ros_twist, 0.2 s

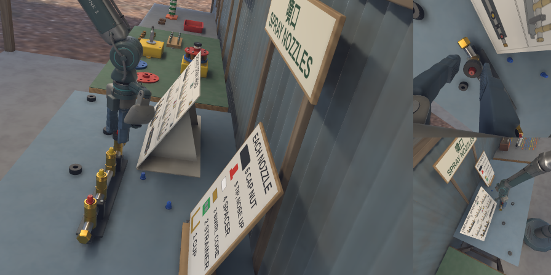R 650 -159 916, 0 -1 -100, 49 -87 1, 44. Base. Camera 580 -1077 1460, 29 83 -48, 96 -24 16

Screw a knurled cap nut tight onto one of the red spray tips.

twist: {linear: {x: 0.023, y: 0.024, z: 0.001}, angular: {x: 0.01, y: -0.05, z: 1.81}}
gripper: {position: 0.044}
cmd_vel: {linear: {x: 0.000, y: 0.000}, angular: {z: 0.00}}
